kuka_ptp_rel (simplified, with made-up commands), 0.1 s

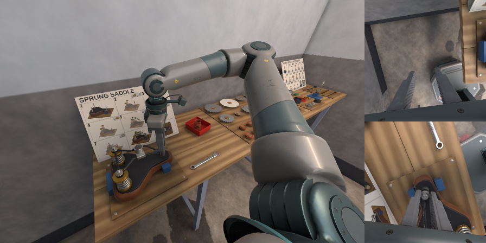R joints 120 48 -110 126 -72 81 22, 473 -225 105, 0 0 -100, -79 62 0, 21. L joints 110 44 -87 110 109 -101 61, 534 217 184, 0 0 -100, -14 -99 0, 44. Torso joints 574. Base. Head -38 35. Camera 124 -55 487, 64 -51 -57, -62 -79 0

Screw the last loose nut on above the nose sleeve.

R: PTP_REL {A1 -0.84, A2 0.20, A3 1.06, A4 0.05, A5 -0.29, A6 0.60, A7 -12.22}
